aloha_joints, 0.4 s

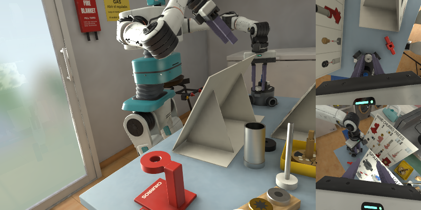R joints 76 43 -44 137 -104 100 51, 415 -106 333, 54 33 -78, 53 -85 0, 64. L joints 89 18 -100 78 -88 80 -26, 514 71 94, 0 0 -100, -100 -7 0, 27. Torso joints 387. Base. Camera 564 -1017 386, -46 84 -31, 89 44 -12
[1.560, 0.313, -1.745, 1.367, -1.543, 1.396, -0.453, 0.21, 1.334, 0.754, -0.773, 2.385, -1.812, 1.743, 0.883, 0.50, 0.387, 0.000, 0.000, 0.000]

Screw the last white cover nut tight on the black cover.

[1.550, 0.313, -1.731, 1.367, -1.556, 1.406, -1.339, 0.17, 1.335, 0.754, -0.772, 2.385, -1.812, 1.743, 0.883, 0.50, 0.387, 0.000, 0.000, 0.000]
